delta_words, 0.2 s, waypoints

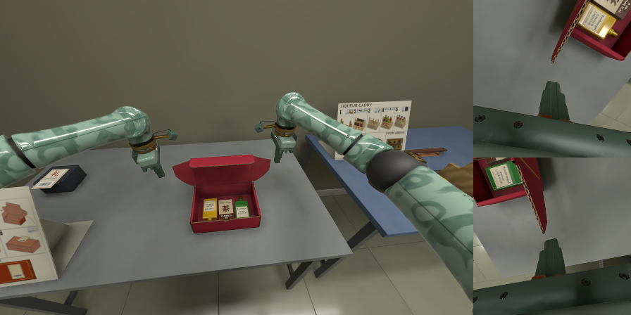R 158 402 462, -1 100 0, -10 0 100, 0. L -272 410 394, 4 100 5, 34 4 -94, 0. Base. Camera 602, 0 65 76, 100 0 0

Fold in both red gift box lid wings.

R down 1 tipaway 0 L right 11 up 6 away 25 tipnear 3 cw 13 tipleft 3 B500500500
